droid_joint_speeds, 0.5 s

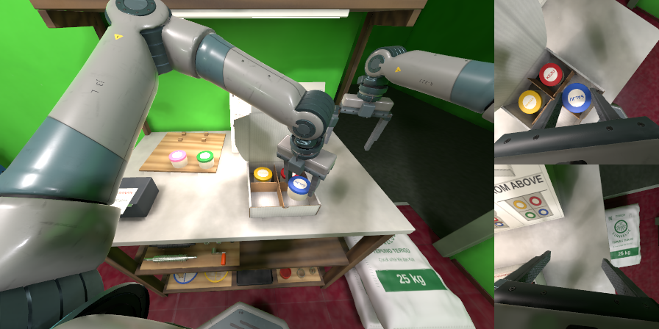R joints 106 22 -99 66 -76 93 -137, 737 -166 947, 0 0 -100, 0 -100 0, 128. L joints 119 16 -108 120 95 -65 78, 507 -23 909, 23 -11 -97, -41 -91 0, 66. Torso joints 562. Base. Camera 136 26 1295, 71 23 -66, 31 -95 0

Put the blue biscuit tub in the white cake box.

[0.00, 0.00, 0.00, 0.00, 0.00, 0.00, 0.00, 0.00, -0.09, -0.04, -0.11, 0.03, -0.17, 0.08, 0.10, 0.36, 0.000, 0.000, 0.000, 0.000]
